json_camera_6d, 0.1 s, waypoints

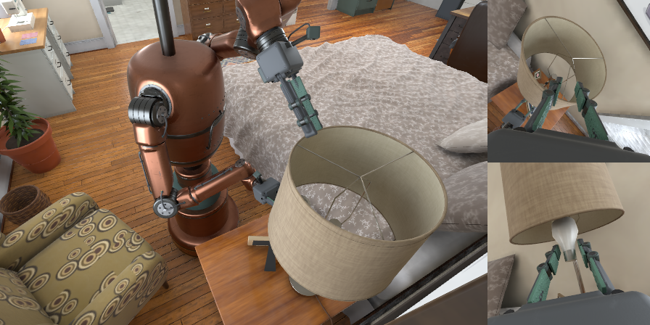R 172 157 849, 53 32 -78, -82 42 -39, 43. L 150 -85 560, 47 88 13, -50 38 -78, 33. Camera 1079, 1 -68 -73
{"right": {"position": [0.172, 0.157, 0.849], "rotation": [-0.200, -0.850, -0.487, -0.822, 0.416, -0.389], "gripper": 0.043}, "left": {"position": [0.150, -0.085, 0.560], "rotation": [0.731, -0.297, -0.614, -0.499, 0.382, -0.778], "gripper": 0.033}}

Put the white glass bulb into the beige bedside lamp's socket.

{"right": {"position": [0.178, 0.154, 0.829], "rotation": [-0.193, -0.847, -0.495, -0.819, 0.417, -0.394], "gripper": 0.025}, "left": {"position": [0.150, -0.084, 0.560], "rotation": [0.729, -0.292, -0.619, -0.504, 0.381, -0.775], "gripper": 0.033}}
